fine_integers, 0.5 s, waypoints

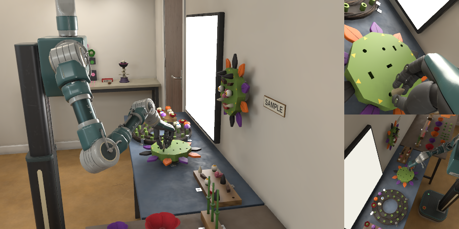R 409 -3 102, 3 1 -100, 87 49 2, 6, tips 15 36 124, 24 58 125, 6 56 125, -10 43 56, -22 41 51. Base. Camera 198 -1295 626, 18 94 -28, 98 -19 -1
40851,-333,10154,15759,26957,272,649,1494,3570,12418,2448,5827,12504,580,5613,12491,-1036,4282,5576,-2184,4135,5065,0,0,0

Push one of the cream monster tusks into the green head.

40851,-333,9354,15759,26958,256,0,1607,4866,12006,2276,5097,12236,563,5002,12218,-1060,4311,5565,-2101,4040,5143,-1,40,2
